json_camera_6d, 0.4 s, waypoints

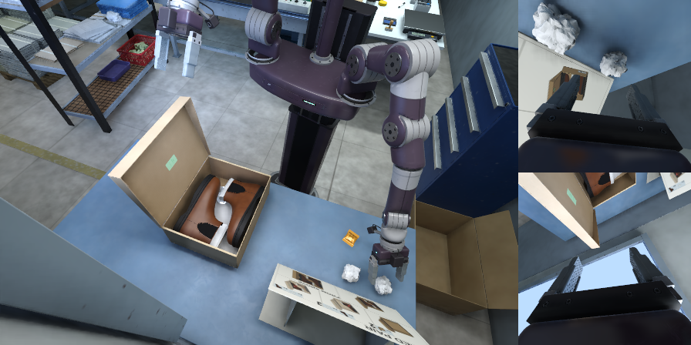R -205 -251 609, -24 92 30, 84 35 -42, 86. L 419 348 837, 3 95 32, 99 -6 9, 86. Base. Camera 1727, 4 -59 -80
{"right": {"position": [-0.205, -0.251, 0.609], "rotation": [0.490, -0.149, 0.859, 0.837, 0.354, -0.417], "gripper": 0.086}, "left": {"position": [0.419, 0.348, 0.837], "rotation": [-0.109, -0.320, 0.941, 0.994, -0.060, 0.094], "gripper": 0.086}, "base": [0.000, 0.000, 0.000]}

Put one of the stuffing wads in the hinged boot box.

{"right": {"position": [-0.205, -0.252, 0.609], "rotation": [0.491, -0.149, 0.858, 0.837, 0.352, -0.418], "gripper": 0.086}, "left": {"position": [0.425, 0.349, 0.847], "rotation": [-0.106, -0.325, 0.940, 0.994, -0.058, 0.093], "gripper": 0.086}, "base": [0.000, 0.000, -0.001]}
